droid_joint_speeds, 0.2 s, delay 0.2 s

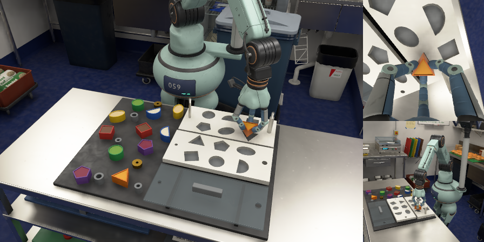R joints -38 36 93 -4 49 -79, 421 335 73, -1 -1 -100, -49 87 -1, 25, tips 0 -21 146, 18 10 146, -17 10 146. Torso joints 314. Base. Camera 1255 361 711, -76 -23 -61, -29 96 0

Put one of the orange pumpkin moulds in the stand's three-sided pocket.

[0.00, 0.00, 0.00, 0.00, 0.00, 0.00, 0.93, 0.000, 0.000, 0.000, 0.000, 0.000, 0.000, 0.000, 0.000, 0.000, 0.000, 0.000, 0.000, 0.00]
